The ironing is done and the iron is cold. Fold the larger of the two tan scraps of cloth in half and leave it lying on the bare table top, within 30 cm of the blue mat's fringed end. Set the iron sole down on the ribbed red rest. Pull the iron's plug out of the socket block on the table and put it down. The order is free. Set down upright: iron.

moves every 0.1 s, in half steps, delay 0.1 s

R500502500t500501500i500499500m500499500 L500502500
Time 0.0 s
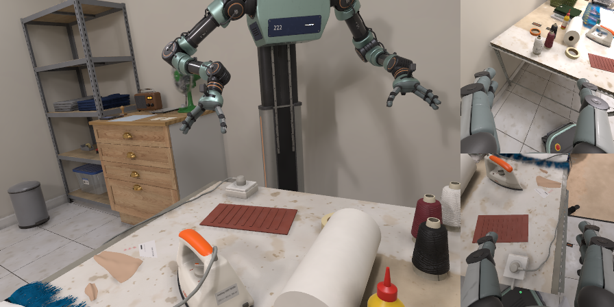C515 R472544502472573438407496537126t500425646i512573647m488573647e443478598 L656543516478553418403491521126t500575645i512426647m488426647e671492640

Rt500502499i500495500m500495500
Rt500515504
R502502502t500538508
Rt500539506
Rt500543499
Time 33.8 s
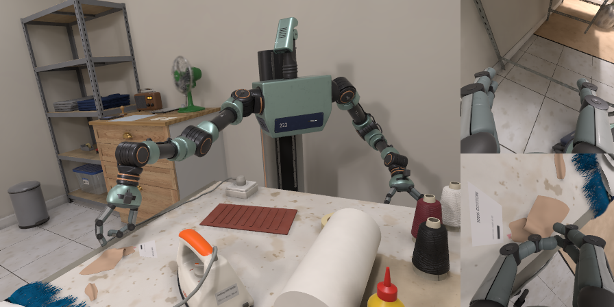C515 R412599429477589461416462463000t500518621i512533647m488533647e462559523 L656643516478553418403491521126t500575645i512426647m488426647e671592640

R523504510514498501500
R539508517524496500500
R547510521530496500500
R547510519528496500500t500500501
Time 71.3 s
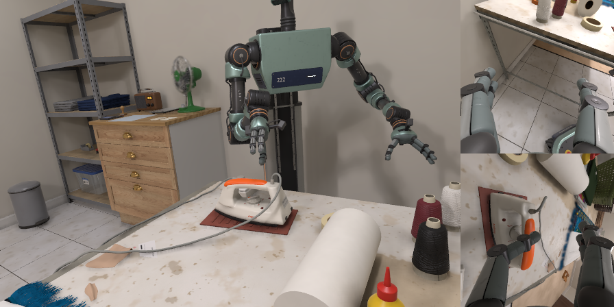C515 R516564465493569428480429433060t500496640i512574647m488574647e503563573 L656591516478553418403491521126t500575645i512426647m488426647e673539641

R498460502e500458496 L498460500e502456498
R498462502e502458496 L498462500e502458498
R500462500e502460496 L498462500e502458500
R500462502e502460496 L500462502e504456500
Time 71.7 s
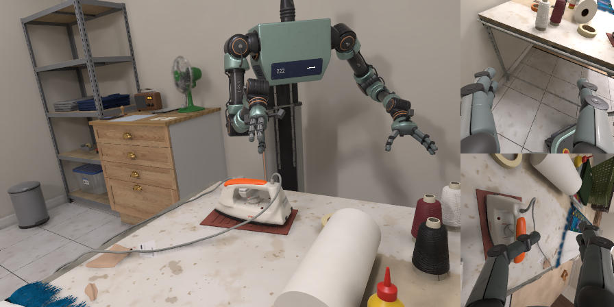C515 R516555465492569428480429433060t500496640i512574647m488574647e503554573 L656582516478553418403491521126t500575645i512426647m488426647e672530640

R498468502e500460500 L500468502e498460500
R498480502e500464504 L500480502e490472499
hold
R498500502500500500500
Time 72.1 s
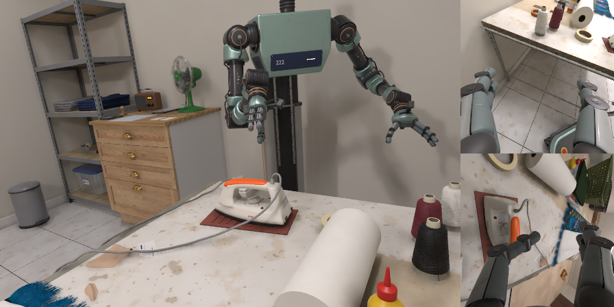C515 R516548465492569428480429433060t500496640i512574647m488574647e503547574 L656576516478553418403491521126t500575645i512426647m488426647e671524640

R500502502
hold
hold
R491508519502504494500t500479505i500495500m500495500
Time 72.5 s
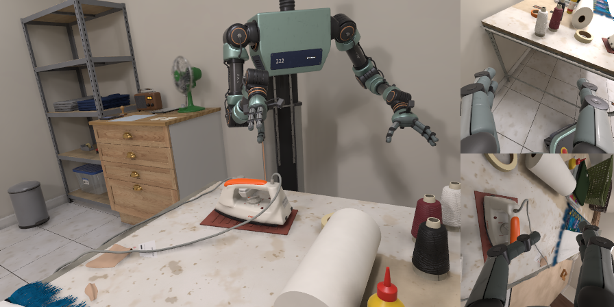C515 R516549465492570429480429433060t500496640i512574647m488574647e503547574 L656576516478553418403491521126t500575645i512426647m488426647e671525640

R483520541507510488500t500466505i500488499m500488499
R474530564511514485500
R469538578513518479500i500490499m500490499
R466544588516522475500i500489500m500489500
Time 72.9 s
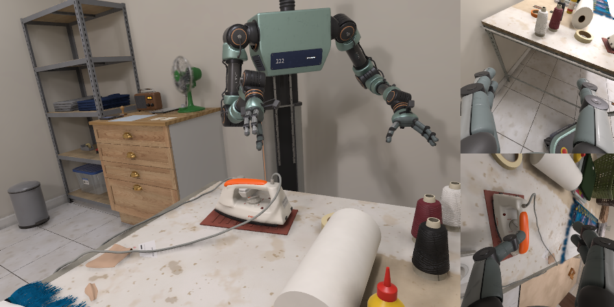C515 R512553475493574433469435431079t500466645i512562647m488562647e491546583 L656576516477553418403491521126t500575645i512426647m488426647e671525640

R464544590516522475500i500488500m500488500
R464546592516522475500i500488500m500488500
R466550590518522475500i500488500m500488500
R468556584518522473500i500488500m500488500
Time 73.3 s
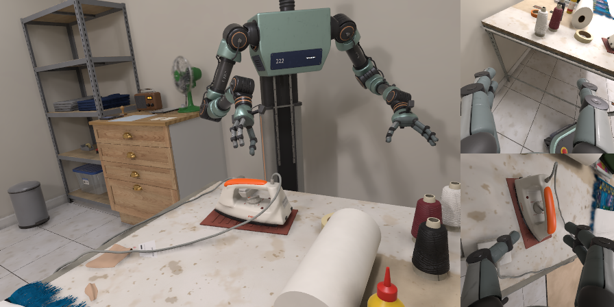C515 R505563494498582443447451431068t500462645i512548646m488548646e464533595 L656576516478553418403491521126t500575645i512426647m488426647e671525640

R471562576516522473500t500505500i500497500m500497500
R474568568516522475500t500517497i500489499m500489499
R478568557515520479500t500501500i500498500m500498500 L500502500
R485554541511514483500t500493501i500498500m500498500
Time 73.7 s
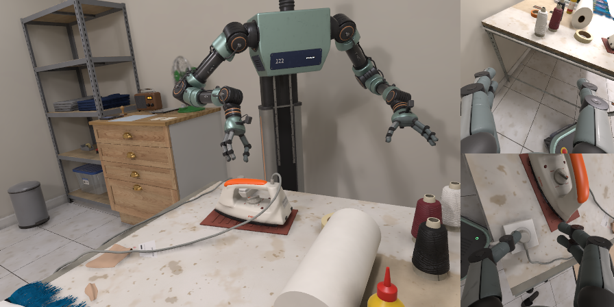C515 R498577510505588453429471436048t500472644i512537646m488537646e445514599 L656576516478553418403491521126t500575645i512426647m488426647e671525640

R490542529507510488500
R495524514504506494500
hold
hold
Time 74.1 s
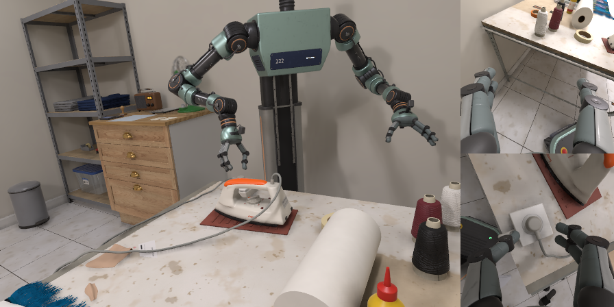C515 R497584515509590458423479440058t500462646i512537646m488537646e444511600 L656576516478553418403491521126t500575645i512426647m488426647e671525640

hold
hold
hold
R502502500
hold
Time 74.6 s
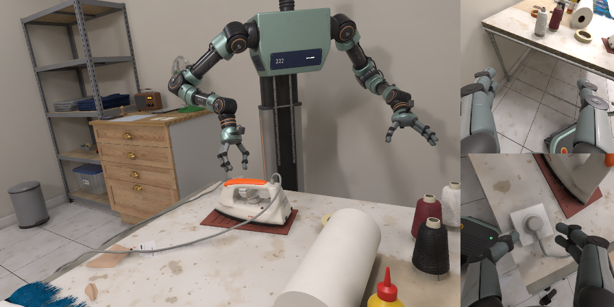C515 R497584515509590458423479440058t500462646i512537646m488537646e444512600 L656576516478553418403491521126t500575645i512426647m488426647e671525640

R502502500
hold
hold
R504516494502500496500t500505500i500495500m500495500
R507530488505500492500
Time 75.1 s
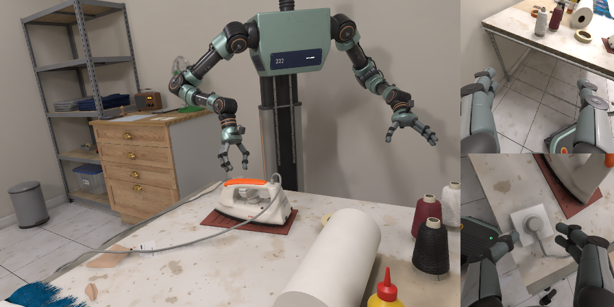C515 R497584515509590458423480440058t500462646i512537646m488537646e446514601 L656576516478553418403491521126t500575645i512426647m488426647e671525640

R505536486507500490500t500504499i500497500m500497500
R505538486507500490500t500515496i500489498m500489498
R507536488507500490500t500505499i500497500m500497500
R507530490507500492500t500497501i500501501m500501501
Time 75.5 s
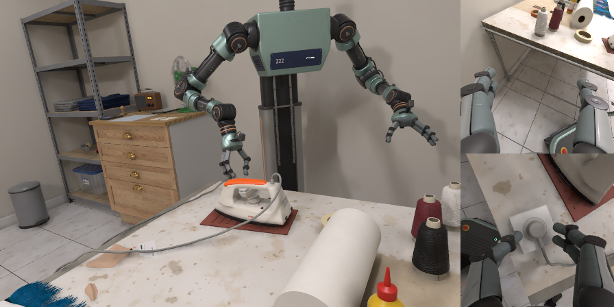C515 R499592512515591462422488439038t500473644i512529646m488529646e452521601 L656576516478553418403491521126t500575645i512426647m488426647e671525640

R504516494i500504501m500504501
hold
R500502502
hold
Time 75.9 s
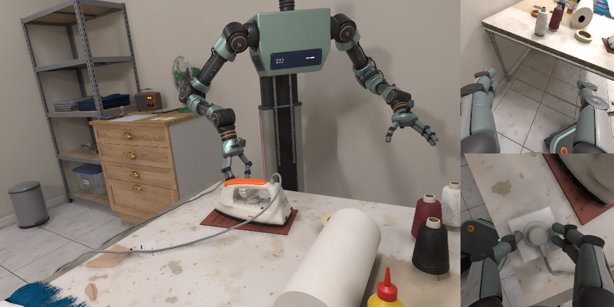C515 R499594511518592464421491439048t500467645i512532647m488532647e454523601 L656576516478553418403491521126t500575645i512426647m488426647e671525640

hold
hold
hold
R498502502
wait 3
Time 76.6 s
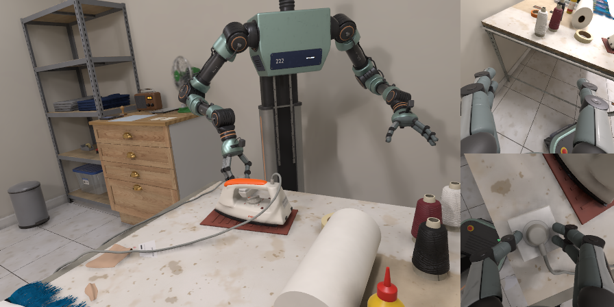C515 R499594511518592464421491439048t500467645i512532647m488532647e453523601 L656576516478553418403491521126t500575645i512426647m488426647e671525640

Rt500505500i500495500m500495500
hold
Rt500505500i500495500m500495500
Rt500505500i500495500m500495500
Rt500505500i500495500m500495500
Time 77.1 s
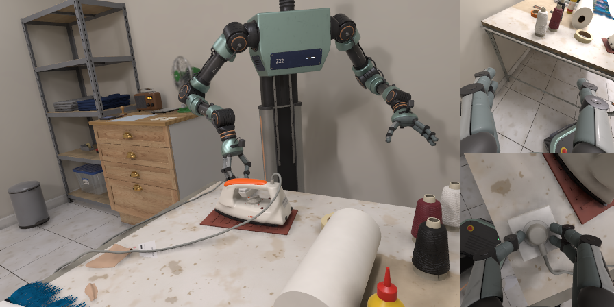C515 R499594511518592464421491439036t500473646i512526647m488526647e453523601 L656576516478553418403491521126t500575645i512426647m488426647e671525640

Rt500502500i500495500m500495500
Rt500499500i500495500m500495500
Rt500499500i500495500m500495500
Ri500495500m500499500
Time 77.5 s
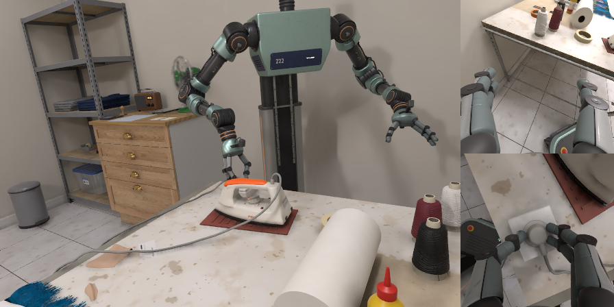C515 R499594511517592464421491439031t500473646i512521647m488521647e453523601 L656576516478553418403491521126t500575645i512426647m488426647e671525640

Rt500509497i500495498m500495498
Rt500525491i500484494m500483494
Rt500537482i500474488m500473488
Rt500539479i500471486m500470486
R500502500i500470485m500469485
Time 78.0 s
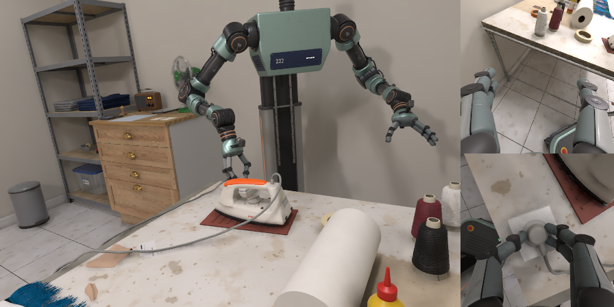C515 R499594511518592464421491439026t500477645i512519646m488520646e453523601 L656576516478553418403491521126t500575645i512426647m488426647e671525640

hold
hold
R500494500
R500486500
R502478500
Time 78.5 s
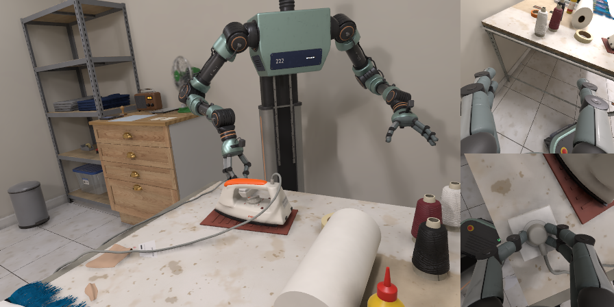C515 R499594511517592465421491439025t500477645i512519646m488519646e453523601 L656576516478553418403491521126t500575645i512426647m488426647e671525640

R502472500
R502468500
R500472502
R500482502
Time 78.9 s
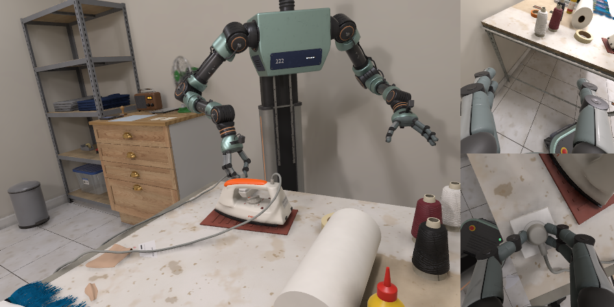C515 R499589511518592464421491439025t500477645i512519646m488519646e448518598 L656576516478553418403492521126t500575645i512426647m488426647e671525640

R500486500
R500492500
hold
R502502502
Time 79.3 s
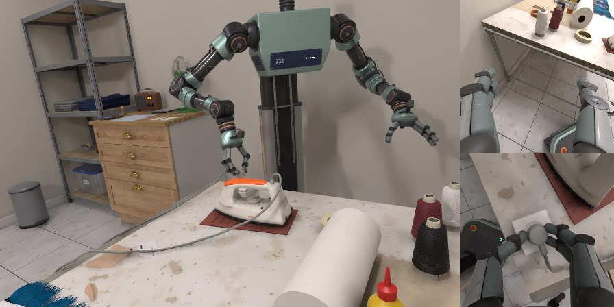C515 R499586511518592464421491439025t500477645i512519646m488519646e445515596 L656576516478553418403491521126t500575645i512426647m488426647e671525640

hold
hold
hold
hold
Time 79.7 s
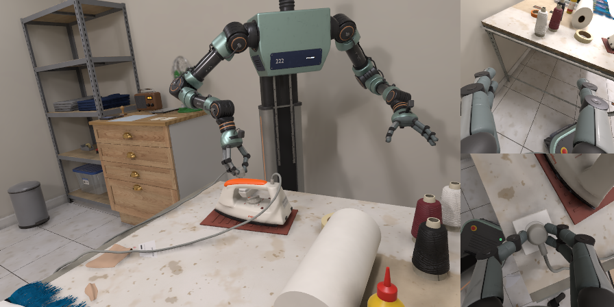C515 R499586511518592464421491439025t500477645i512519646m488519646e445515596 L656576516478553418403491521126t500575645i512426647m488426647e671525640

R485492485500504500500
R470482468500510500500
R453472451500516500500
R444466440500522500500
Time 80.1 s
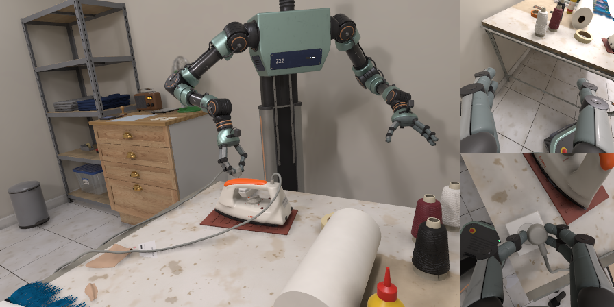C515 R493582505515592463417491444025t500477645i512519646m488519646e439507588 L656576516478553418403491521126t500575645i512426647m488426647e671525640

R440464436500522500500
R438468434498522500500
R439474426496524502500
R441482422494526502500
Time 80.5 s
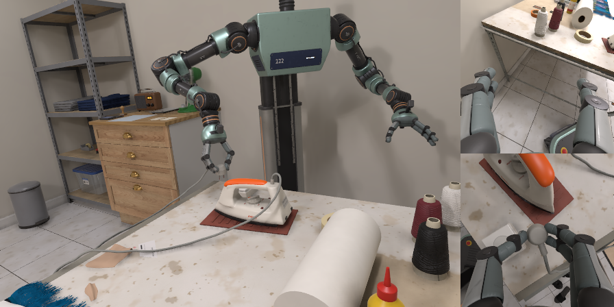C515 R479575490508591460409491460025t500477645i512519646m488519646e434495575 L656576516478553418403491521126t500575645i512426647m488426647e671525640

R441492420494526502500
R441498416492526501500
R452504411492526501500
R466506408492526501500
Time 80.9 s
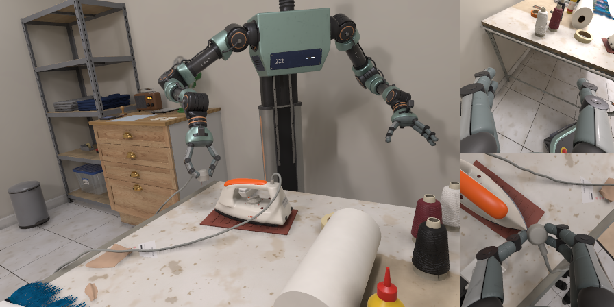C515 R467574471500589455403489478025t500477645i512519646m488519646e443512572 L656576516478553418403492521126t500575645i512426647m488426647e671525640

R494510411492522501500
R520512415490516501500
R541512424492512503500
R557514430492508503500
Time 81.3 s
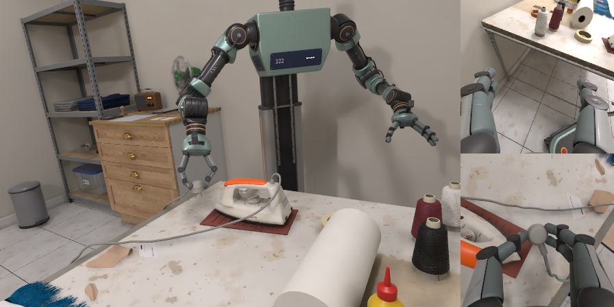C515 R469576453494587451401489492025t500477645i512519646m488519646e462529560 L656576516478553418403491521126t500575645i512426647m488426647e671525640

R563514432494506502500
R562514436494506502500
R564514434494506502500
R562514436494506502500
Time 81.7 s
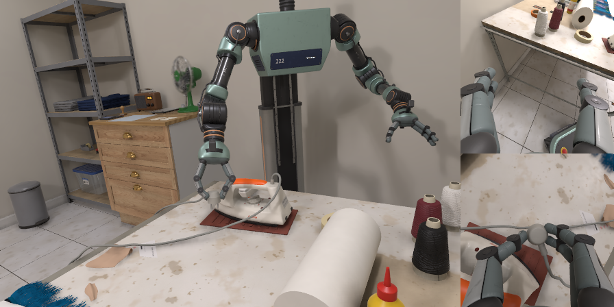C515 R483579438491585448401488497025t500477645i512519646m488519646e482535548 L656576516478553418403491521126t500575645i512426647m488426647e671525640

R562514436492506499500
R560516436492506499500
R556520440494506502500
R552526443496504502500
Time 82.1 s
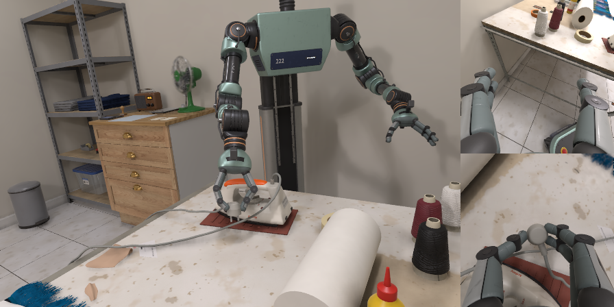C515 R496583424488582445401487502025t500477645i512519646m488519646e498532536 L656576516478553418403491521126t500575645i512426647m488426647e671525641

R537542458496502500500
R520554477496502500500
R507556492
R500546496
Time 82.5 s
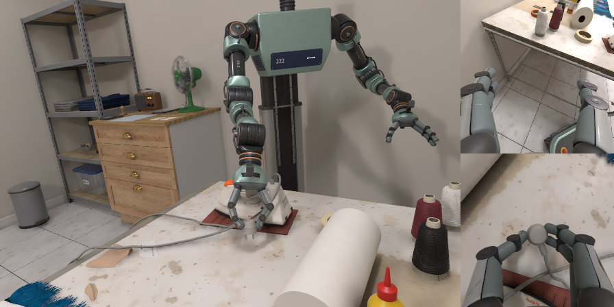C515 R501593417487581443401487504025t500477645i512519646m488519646e506525527 L656576516478553418403491521126t500575645i512426647m488426647e671524641

R498536500
R498528502
R498516504
R498506502
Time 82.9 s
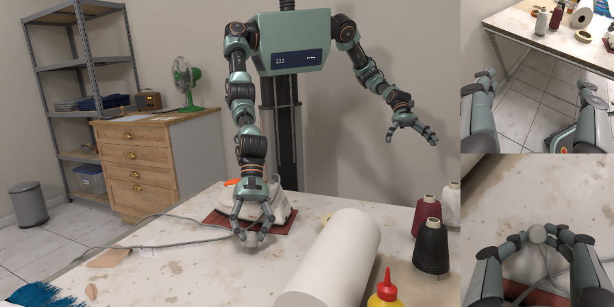C515 R502599417487581443401487504025t500477645i512519646m488519646e507522524 L656576516478553418403491521126t500575645i512426647m488426647e671524641

hold
hold
hold
hold
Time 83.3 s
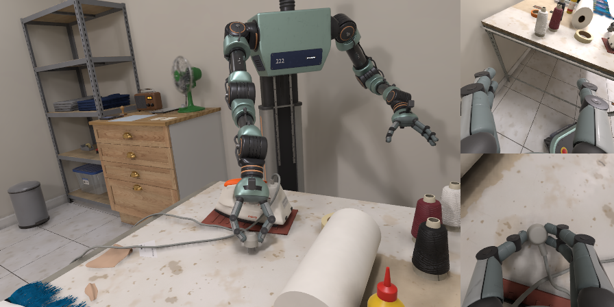C515 R501599417487581443401487504025t500477645i512519646m488519646e507522524 L656576516478553418403491521126t500575645i512426647m488426647e671524641

hold
R496502502
hold
hold
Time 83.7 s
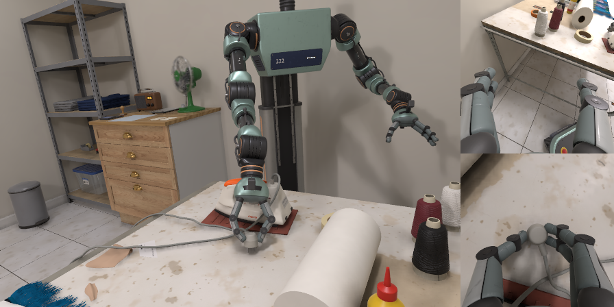C515 R501599417487581443401487504025t500477645i512519646m488519646e507522524 L656576516478553418403491521126t500575645i512426647m488426647e671524641

hold
hold
hold
Rt500520492i500484494m500484494
Rt500501500i500499500m500499500
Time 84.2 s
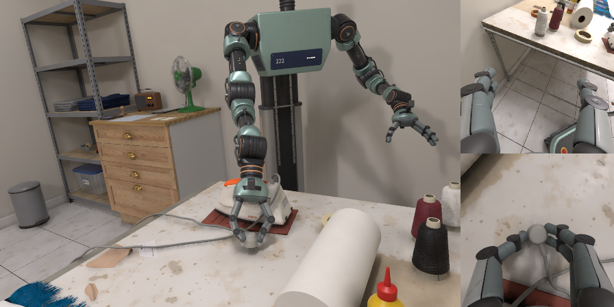C515 R501599417487581443401487504026t500477645i512519646m488519646e507522524 L656576516478553418403491521126t500575645i512426647m488426647e671524641

Rt500499500i500501500m500501500
Rt500498500i500503500m500503500
Rt500498499i500503499m500504500
Rt500493500i500510500m500510500
